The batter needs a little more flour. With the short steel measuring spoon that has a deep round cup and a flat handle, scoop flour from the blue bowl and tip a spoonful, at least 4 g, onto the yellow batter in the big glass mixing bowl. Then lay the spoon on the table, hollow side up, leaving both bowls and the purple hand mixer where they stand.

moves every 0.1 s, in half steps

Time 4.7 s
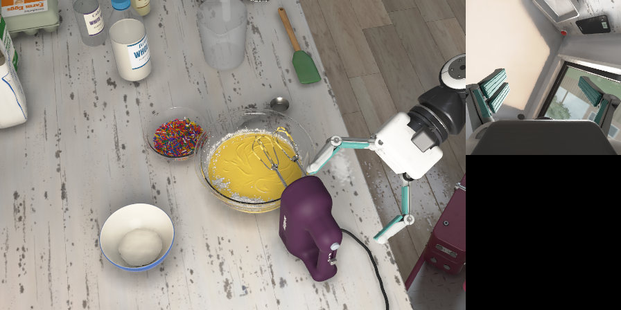C554 R533707375427532439568541440120e658657395

R500498500
R499504510504496502500
R497512522510490503500
R493522540514484505500
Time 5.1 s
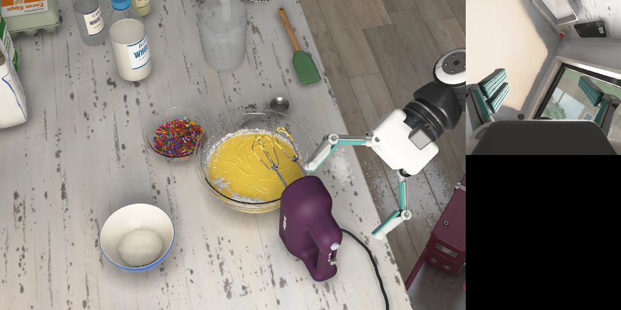C554 R533709378430534437570545445120e656657396

R490530556520478507500
R490536565523476510500
R490540567523474510500
R488540569523474510500
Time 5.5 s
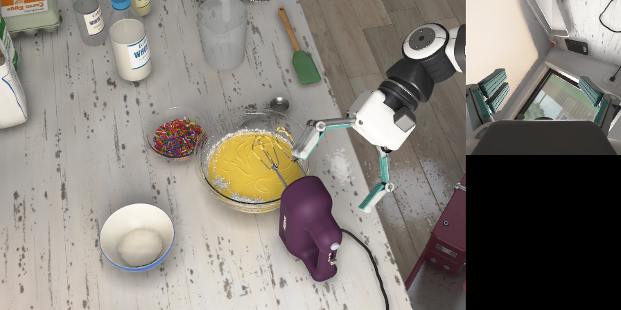C554 R530717392439540431575558468120e641656398

R488542569524474508494
R490542569524476508500
R489542571525476510487
R489542571525474510500
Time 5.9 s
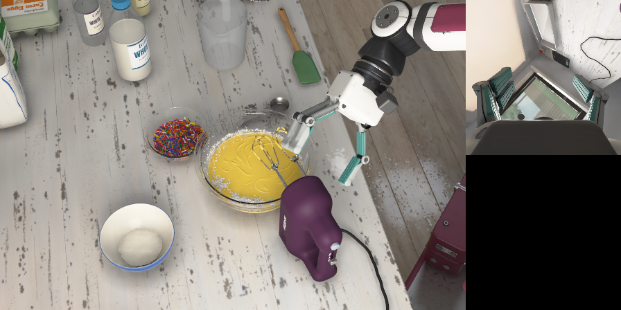C554 R528727408449549429574567494105e623658402

R489542571524474508489
R489542573524476508500
R491542572523476510486
R491544572523476510500
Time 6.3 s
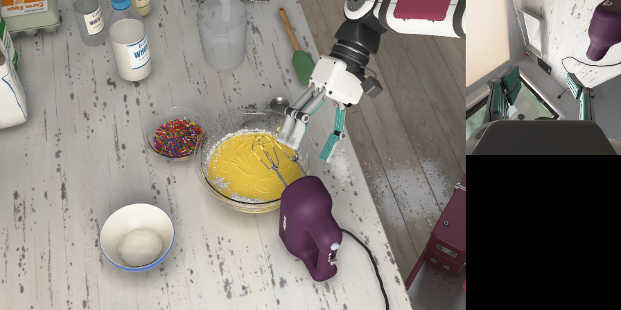C554 R525737424459559430568571520082e607663409

R491544574525476510486
R491544574525474510500
R491544574524474508487
R491544574524476508500
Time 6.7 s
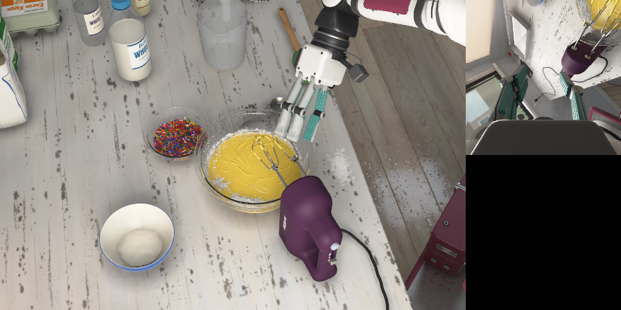C554 R523747440469569434557569545059e595670417

R491542574525476510489
R491540576525476510500
R489540577523476510492
R489538577523474510500
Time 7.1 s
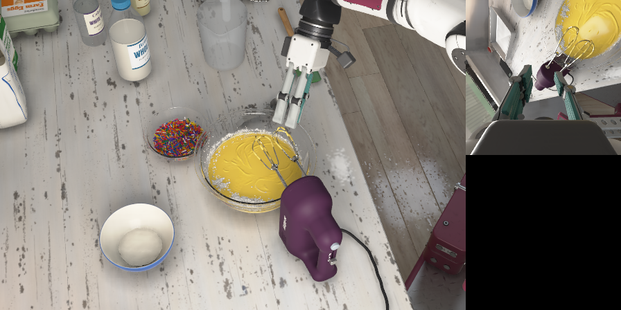C554 R520756457475578442541562566041e586678425

R487536577526474508500
R485536579525476510500
R485536579523476510500
R485532579523476510500
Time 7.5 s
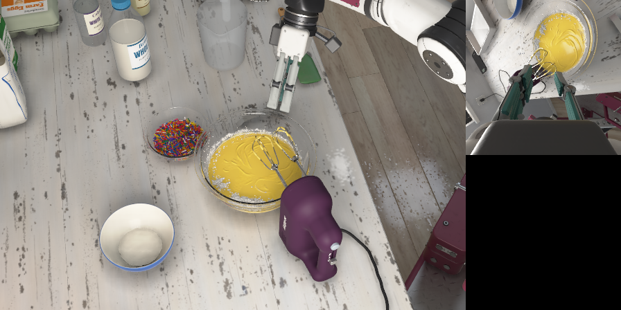C554 R517765475480586452523551583041e579688434

R483530579525476510497
R483532581525474510500
R481534579525476510500
R481542575525476510500
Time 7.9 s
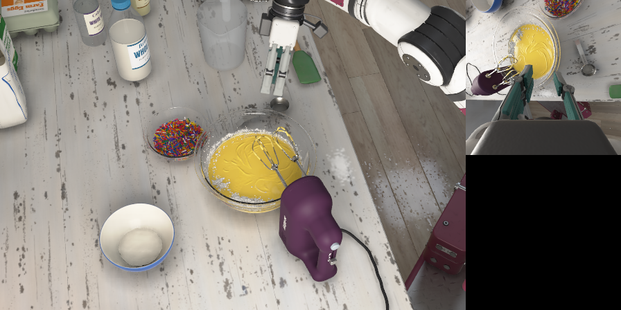C554 R512773492482592465502536593038e575699443

R484552569523474510500
R486564557523474510500
R489574549525476512500
R492576536525476512500
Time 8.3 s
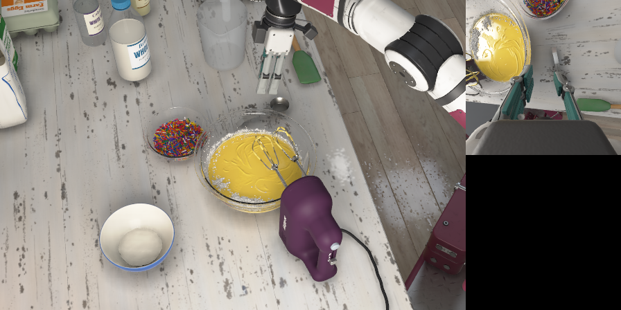C554 R509788505481596478481518597038e572709449

R494582526525474510500
R495576514523478510500
R500564506520482507500
R502542502514486505500
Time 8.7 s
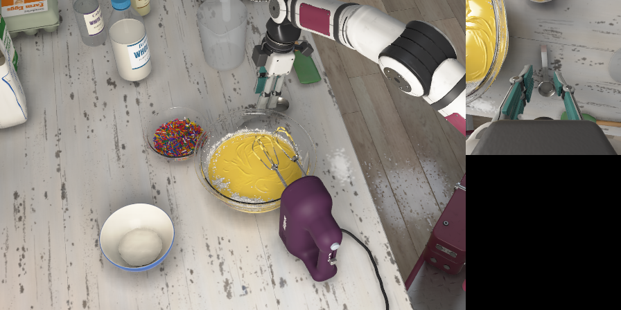C554 R509804508479597489465503594038e570712449

R500520500508494503500
R502506500504498502500
hold
hold
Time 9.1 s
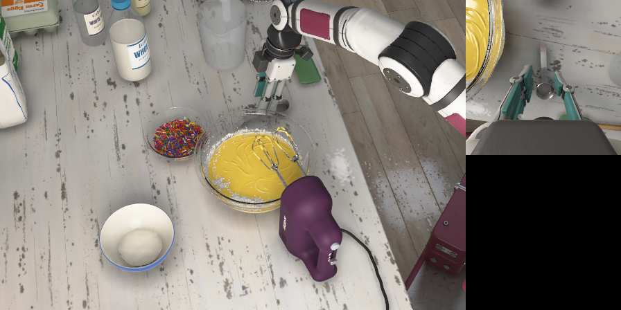C554 R509806508477597491463500593038e570712448

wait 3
R502496498
R502494498
hold
hold
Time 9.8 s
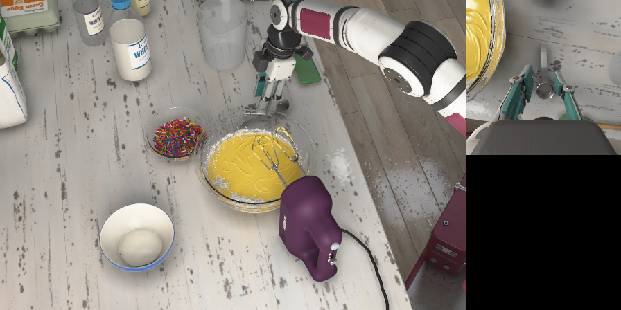C554 R509806508477597491463500593038e570711448

R502500500
R500516502
R496534504500498500500
R496544502500496500500
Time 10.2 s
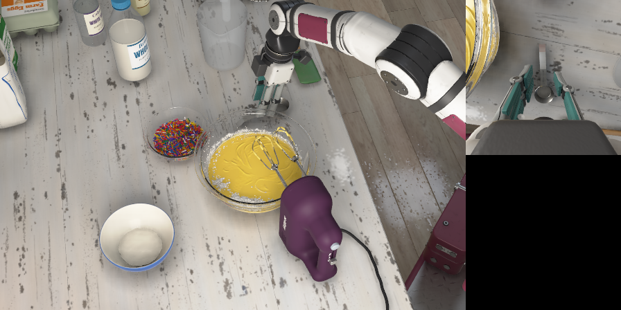C554 R508811508478597491462500593038e569714449

R498546502500498500497
R496536502500504498500
R494524502502510494493
R488508501507514484500
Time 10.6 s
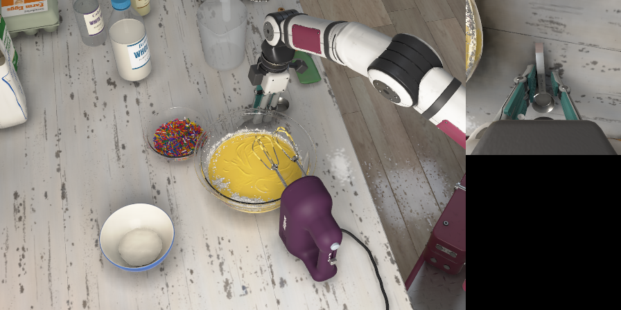C554 R507818509482598493466501594029e567721450

R480502501510514477497
R474498498510512475500
R478494499510512475500
R482492499508510476500
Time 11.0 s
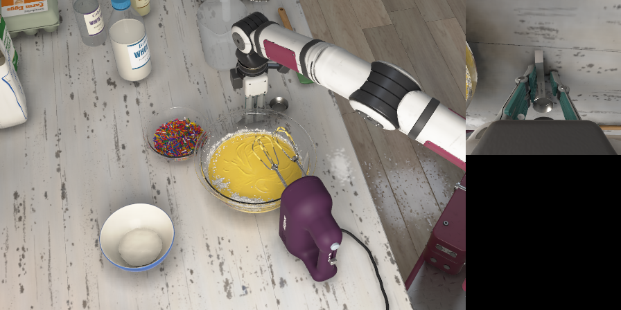C554 R502818509501600500475500597026e560733447

R486494497505506480500
R492496499503504486500
R496498500503502492500
R502498500
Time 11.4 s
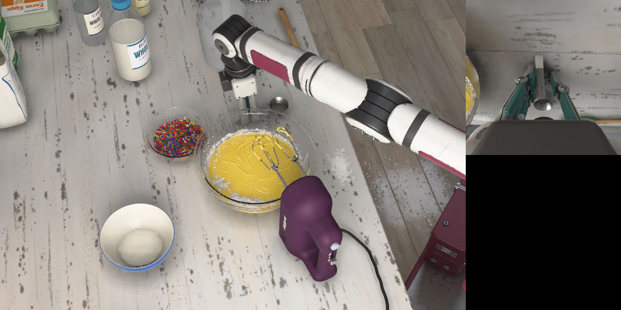C554 R500818509510599503478500597026e560748451

hold
R502496498
R500496498500500500474
hold
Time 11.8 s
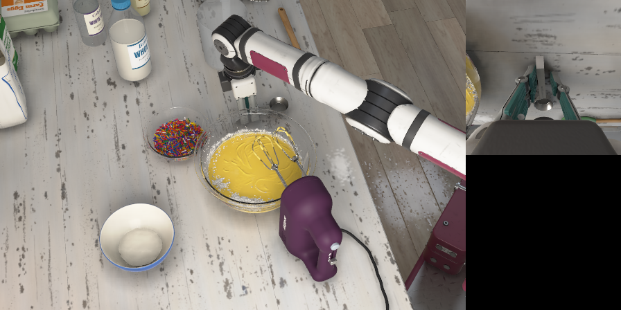C554 R499818509510599503478500597021e560748451

hold
hold
hold
hold
R502480500
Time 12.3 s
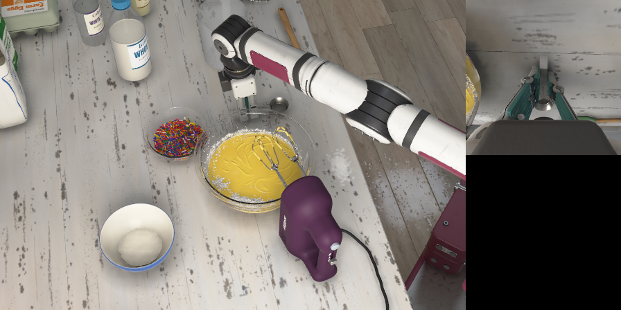C554 R499818509511599503478500597012e560749451

R502460498
R502434494500494502500
R501416486500488500500
R499404478500482500500
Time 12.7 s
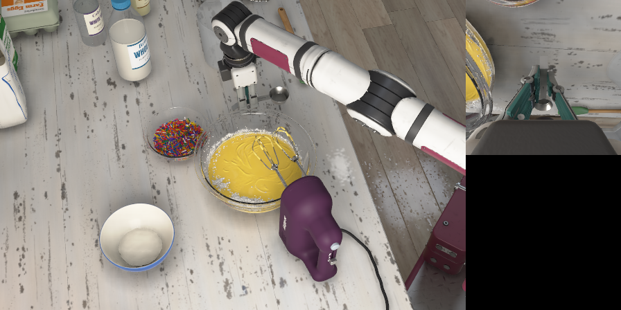C554 R499805508510599503473500596012e560739449

R498402470500478498500
R492400461500478498500
R487404455500478500500
R481416445498478500500
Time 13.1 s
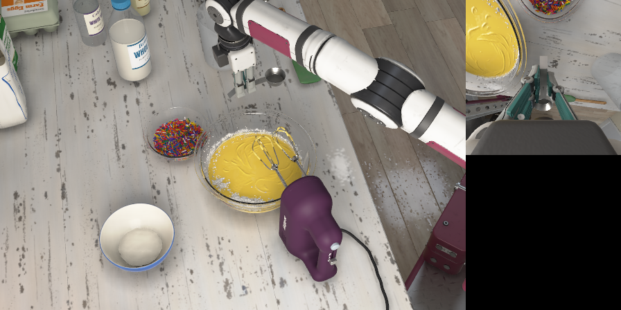C554 R497785500509599505458500591012e559724441

R474426432498476500500
R467444424500476498500
R461460417500478500500e481484445
R458482411500478500500e480488441
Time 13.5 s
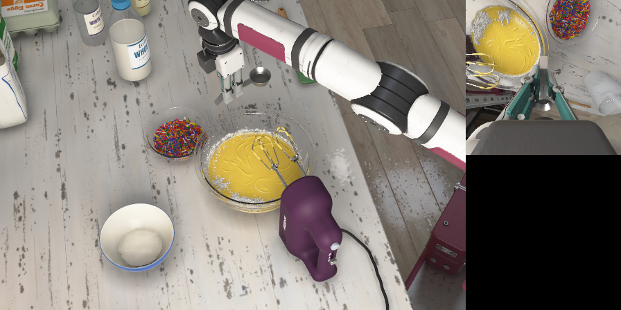C554 R490773484508599506442500582012e557717431

R458496409500478500500
R458506409500478500500
R456512407500478500500
R454512409498478504500
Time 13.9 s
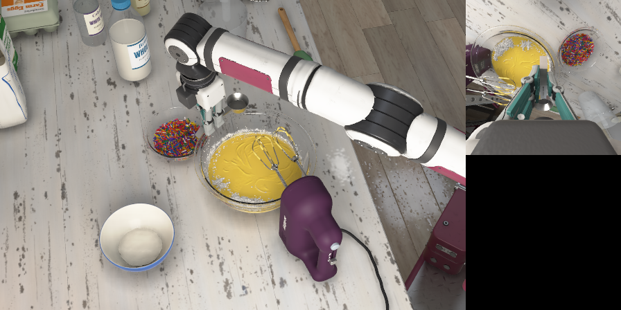C554 R480774464508599507429500571012e553716419

R456510411494480506500
R456508411487480511500
R452506409485478515500
R452504409483480519500
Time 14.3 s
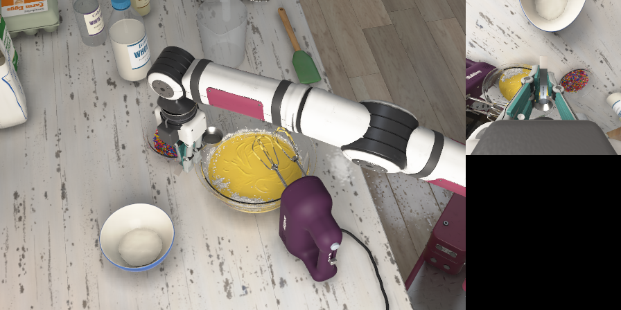C554 R469777444500600500419500558012e551717412

R450504409481480521500
R450506411479482523500
R447508412479484523500
R446508410479484523500
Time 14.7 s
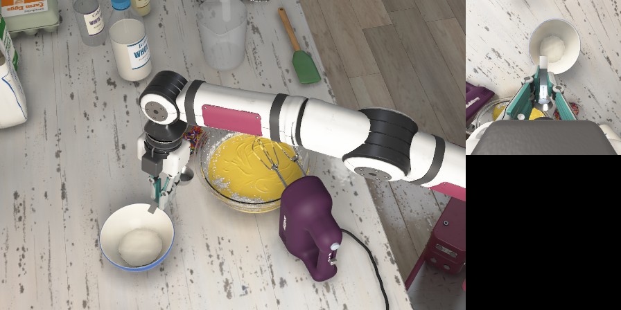C554 R458779424485598485412494547012e551717409

R447512412481486521500
R454512429487490517500
R461510443491494513500
R476506464494498508500
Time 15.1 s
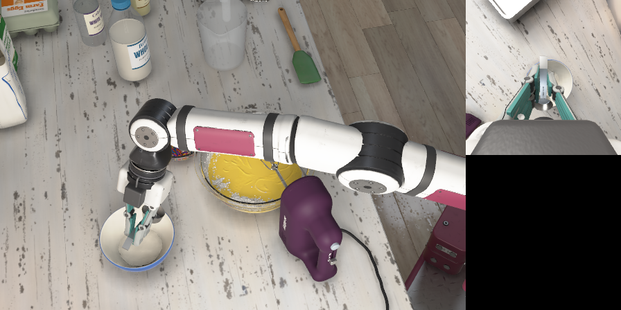C554 R447782408476593473409488541012e548723406

R489502481
R496498494
R500496498500498502500
hold
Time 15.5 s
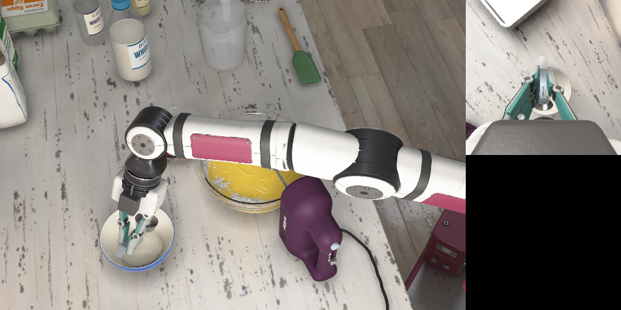C554 R445783406474592471409487540012e547725406

hold
R496496498492502503500
R490496495484502507500
R484498495475500510500
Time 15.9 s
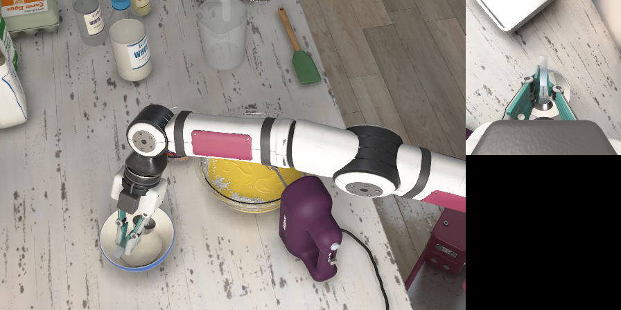C554 R444783405472590466410487542012e547726408

R480502493467500514500
R480506497465502516500
R482508499465502516500
R486512501465502516500
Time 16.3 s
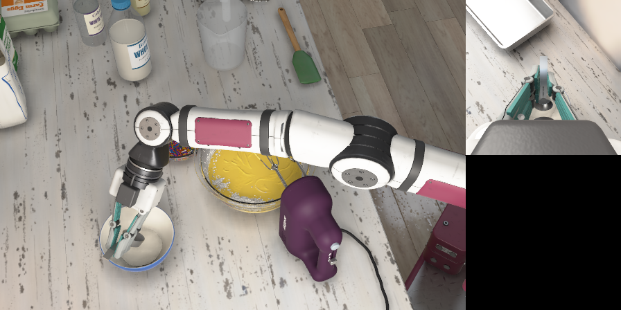C554 R439785404463575446412489545012e547732416

R490518505465502516500
R495524510465502518500
R501528512467502516500e504536538
R509524519469500514500e508538535
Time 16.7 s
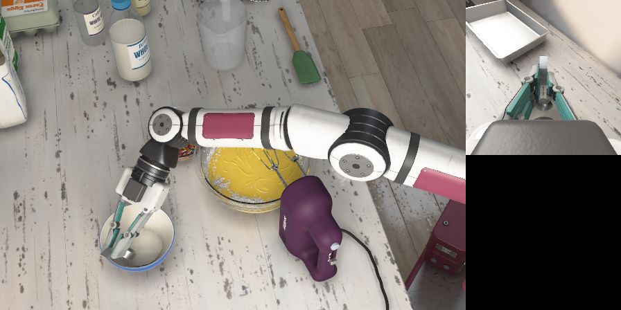C554 R438791406454554429413491549012e548739425

R513520523475500514500
R518514525481500513500
R521510523487498511500
R522510525493498510500
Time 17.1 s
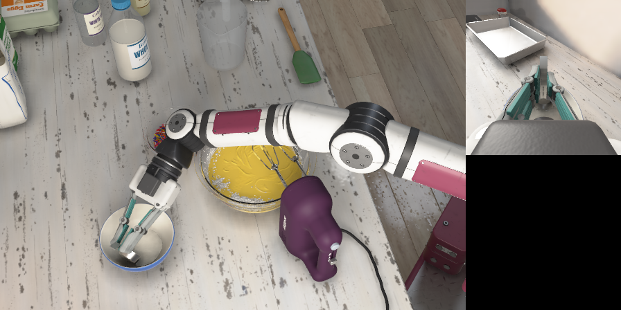C554 R441795411450538422414490550012e550743433

R525508524500498506500
R525504522510496503500
R523504517522496499500
R518506507532494496500
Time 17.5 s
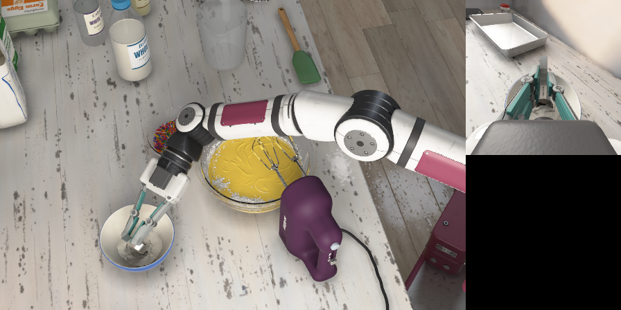C554 R445796416450541424414484548012e552738436

R512506497537494490500
R508508493537494488500
R506508492535492488500
R505508490535492486500
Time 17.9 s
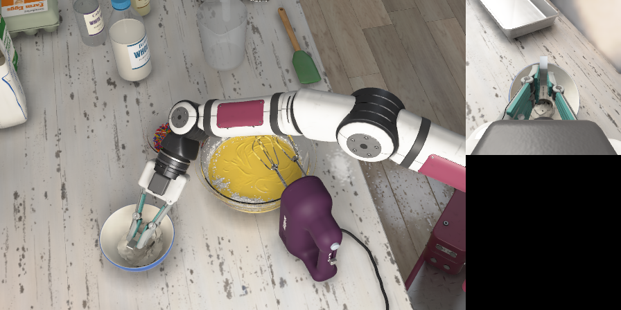C554 R447798415458563435410478538012e551730428

R505506490535492486500
R506504492535490488500
R510504495535486488500
R512502495533484488500
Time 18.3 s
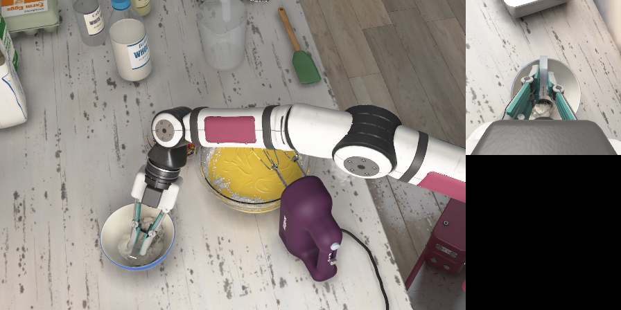C554 R448800413469582451405478524012e548729418

R514500495531482490500
R516496497529478492500
R518492497526476494500
R513482487522480493500
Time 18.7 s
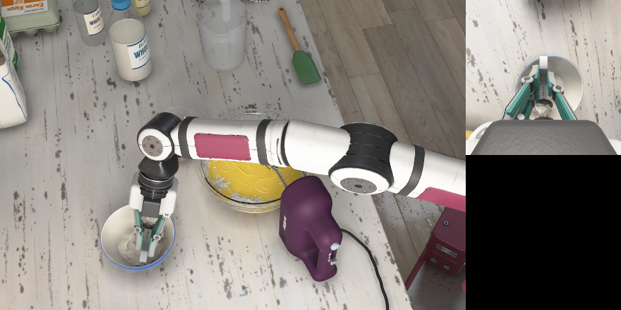C554 R451800413481592466402481504012e547730411

R508472476522486495500
R508474470526486494500
R514478473531486492500
R517488477533484490500
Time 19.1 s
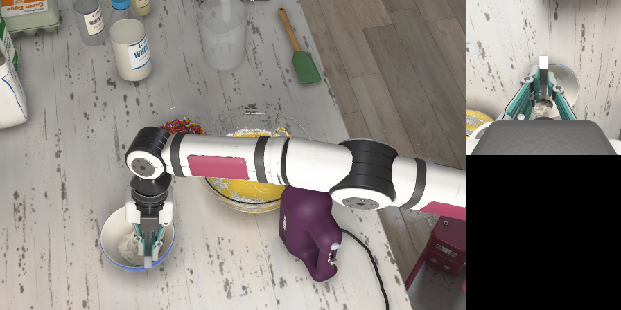C554 R452796407489598483401487490012e546729402

R519490479533484490500
R519494485531484492500
R517494487527486492500
R512494493518490493500
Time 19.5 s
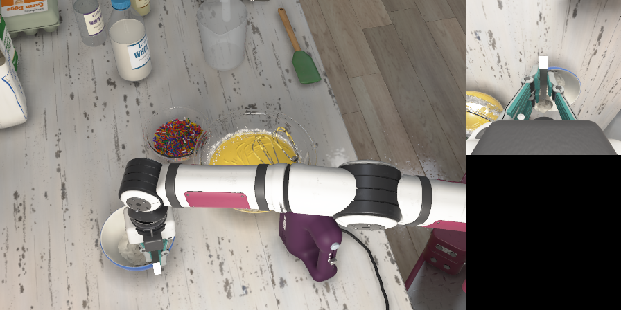C554 R456795404496600504403497477012e546728392

R510496497512494497500
R506496498
R504496498502500500500
hold
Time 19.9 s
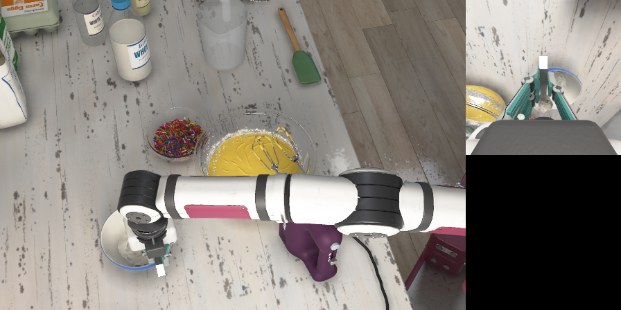C554 R457795403497599510403500474012e546728390

hold
hold
hold
hold
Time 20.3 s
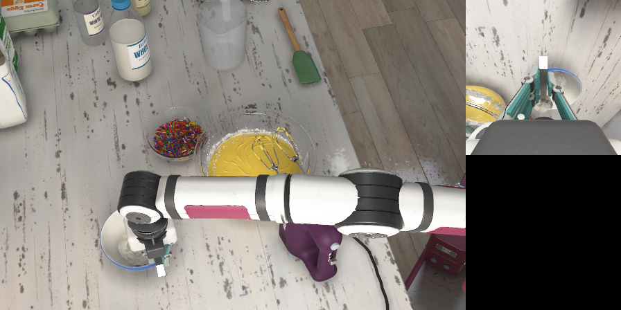C554 R457795403497599510403500474012e546728389

hold
R502496500
hold
R506492502500502500500
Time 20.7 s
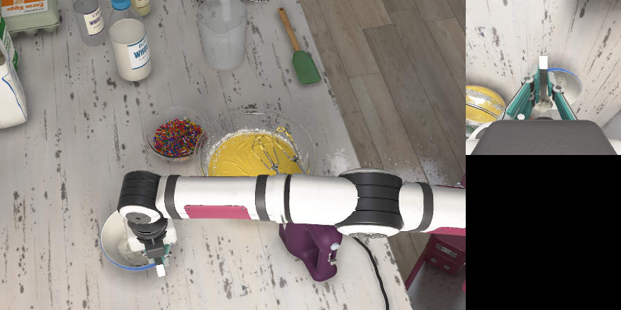C554 R457795403497599510403500474012e546728390

R513482509500506500500
R525466516502514500500
R536452528502522500500
R546444539500528500500
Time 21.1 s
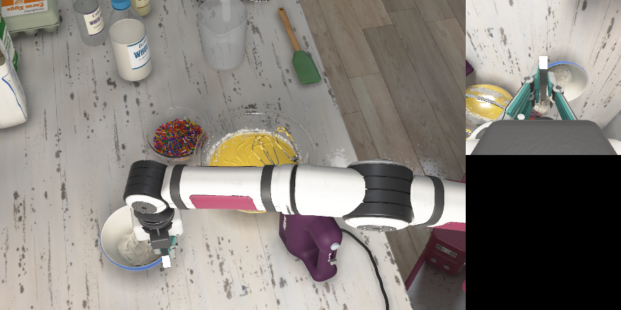C554 R461789407498599511401500484012e549719388

R551442551500532500500e530434502
R552444557500534500500e532440502
R552448561500534500500e527448510
R548454563500532500500e523458513
